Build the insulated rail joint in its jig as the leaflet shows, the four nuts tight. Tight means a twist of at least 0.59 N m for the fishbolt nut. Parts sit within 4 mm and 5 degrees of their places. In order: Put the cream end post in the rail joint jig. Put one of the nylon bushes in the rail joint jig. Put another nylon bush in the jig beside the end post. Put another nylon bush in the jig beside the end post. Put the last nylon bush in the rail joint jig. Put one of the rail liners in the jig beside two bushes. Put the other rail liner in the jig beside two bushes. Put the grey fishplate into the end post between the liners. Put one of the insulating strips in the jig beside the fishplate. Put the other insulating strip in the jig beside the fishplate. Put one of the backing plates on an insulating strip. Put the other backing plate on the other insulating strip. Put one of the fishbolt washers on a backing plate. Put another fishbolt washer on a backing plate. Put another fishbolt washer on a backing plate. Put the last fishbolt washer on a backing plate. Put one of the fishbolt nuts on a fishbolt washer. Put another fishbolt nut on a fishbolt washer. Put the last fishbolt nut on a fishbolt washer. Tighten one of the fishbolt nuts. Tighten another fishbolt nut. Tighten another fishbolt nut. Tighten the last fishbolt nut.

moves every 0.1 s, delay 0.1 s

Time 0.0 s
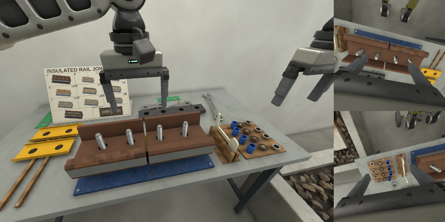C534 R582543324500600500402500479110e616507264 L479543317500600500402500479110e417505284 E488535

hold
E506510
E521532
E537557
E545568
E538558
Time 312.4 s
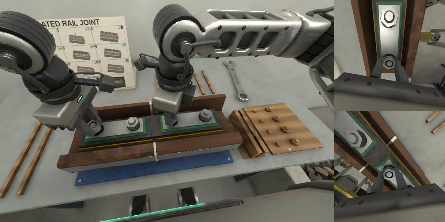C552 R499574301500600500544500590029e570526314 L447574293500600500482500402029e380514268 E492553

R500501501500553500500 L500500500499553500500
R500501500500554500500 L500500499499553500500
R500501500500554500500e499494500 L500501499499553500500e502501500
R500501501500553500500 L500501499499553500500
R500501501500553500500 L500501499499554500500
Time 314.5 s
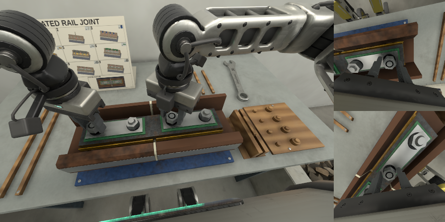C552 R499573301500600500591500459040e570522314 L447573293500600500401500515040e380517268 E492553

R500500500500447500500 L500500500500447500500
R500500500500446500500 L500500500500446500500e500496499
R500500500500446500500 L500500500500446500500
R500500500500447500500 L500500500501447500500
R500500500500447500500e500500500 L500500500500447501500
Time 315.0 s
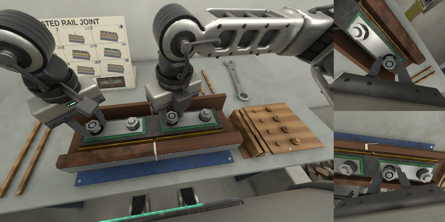C552 R499573301500600500583500555040e570524314 L447573293500600499434499425040e380515268 E492553

R500499500500447500500 L500500500500447500500
R500499500500447500500 L500500500500447500500e501495499
R500500500500447500500 L500500500500447500500
R500500500500447500500 L500499500500446501500
R500500500500446500500 L500500500500446501500e501494500
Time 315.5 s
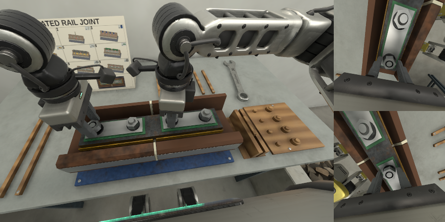C552 R499573301500600500498500600040e570525314 L448573293500600499528499404040e380513268 E492553

R500500500500446500500 L500500500501447500500
R500500500500447500500 L500500500501447500500
R500500500500447500500 L500500500500447500500
R500500500500447499500 L500500500500447500500e501494499
R500500500500447499500 L500500500500447501500
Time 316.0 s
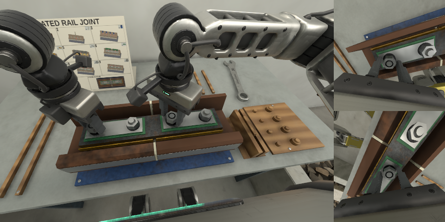C552 R499573301500600500414500552040e570527314 L447573293500600500596500473040e381511267 E492553

R500500500500447500500 L500500500500447501500
R500500500499447500500e502498500 L500500500500446500500
R500500500500446500500 L500500500500446500500
R500500500500446500500 L500500500500447500500e501494499
R500500500500447500500 L500499500500447500500
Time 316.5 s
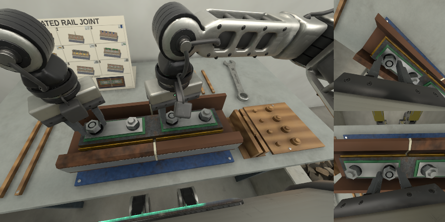C552 R499573301500600500411500455040e570527314 L447573293500600499574501567040e381509267 E492553

R500500501500449499500 L500499500500448501500
R500500500500465499500 L500500500500465501500
R500500500500486500500 L500500500500486500500
hold
R500500500500500500460 L500500500500500500460
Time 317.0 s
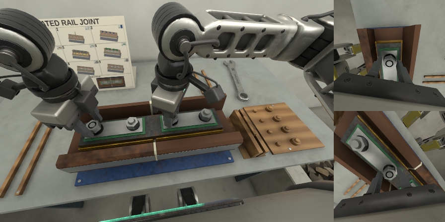C552 R499573301500600500462500407040e569528314 L447573293500600499512501599040e381507267 E492553

hold
hold
hold
R500500500500502500500 L500500500500502500500
R500500500500518500500 L500500500500519500500
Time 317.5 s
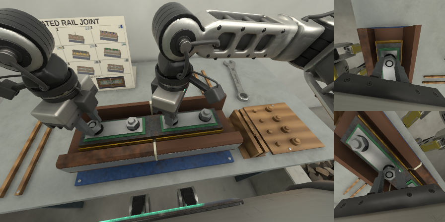C552 R499573301500600500462500407029e569528315 L447573293500600499512501599029e381507267 E492553

R500500500500539500500 L500500500500539500500e499501500
R500500500500550500500 L500500500500550500500
R500500500500553500500 L500501500500553500500
R500500500500554500500 L500501500500553499500
R500500501500554500500 L500501500500553499500e499502499
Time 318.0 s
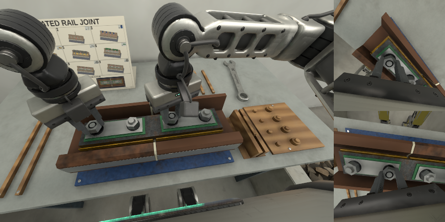C552 R499573301500600500408500462029e569527315 L447573293499600500579501561029e381509267 E492553

R500500501501553500500 L500501500500554500500
R500500501501553500500 L500501500499554500500
R500500500501553500500 L500501500499553499500
R500500500501553500500 L500501500499553499500
R500500501501553500500e501495500 L500501500499553500500e500502501
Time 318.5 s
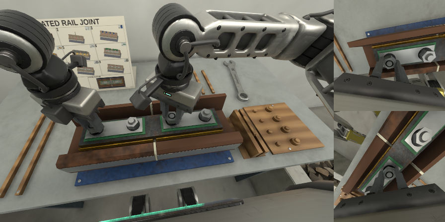C552 R499573301500600500418500557029e569527314 L447573293499600500594500466029e381511267 E492553

R500500501501554500500 L500501500499553500500
R500500501501554500500 L501501500499554500500
R500501501501553500500 L501501500499554500500
R500501501501553500500 L501501500499553499500e499503500
R500501501501554500500 L501501500499553500500
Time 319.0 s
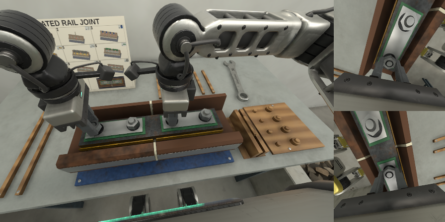C552 R499573301500600500505500600029e570525314 L447573293499600500521500402029e380513268 E492553

R500501501501554500500 L501501500499554500500
R500501501501553500500e500495500 L501501500499554499500e500502500
R500501501501553500500 L501501499499553500500
R500501501500553499500 L501501499499553500500
R500501501500553499500 L501501499499553500500
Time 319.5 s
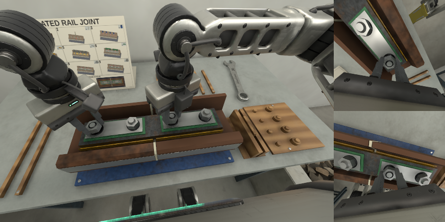C552 R499573301500600500587500549029e570524314 L447573293499600501429500430029e380514268 E492553

R500501501501554500500 L501501499499554500500e500503501
R500501501501554500500 L500501499498554500500
R500501501500553499500 L500501499498553500500
R500501501500553499500 L500501499499553500500e501502501
R500501501501552500500 L500501499499552500500
